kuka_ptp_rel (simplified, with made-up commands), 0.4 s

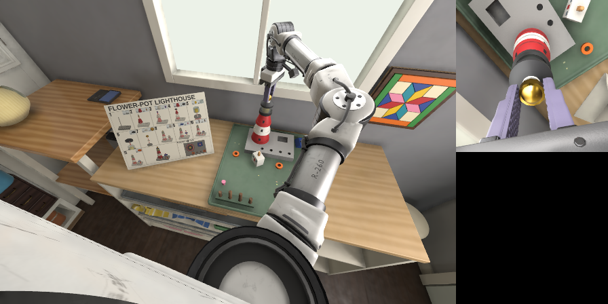R joints 23 103 -93 57 -78 95 143, 894 67 283, 0 0 -100, -94 33 0, 27. Torso joints 671. Base. Camera 242 24 697, 60 20 -78, 32 -95 0

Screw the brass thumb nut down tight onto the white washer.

PTP_REL {A1 0.11, A2 0.55, A3 -0.90, A4 0.39, A5 0.97, A6 -0.61, A7 18.76}
GRIP(0.2)
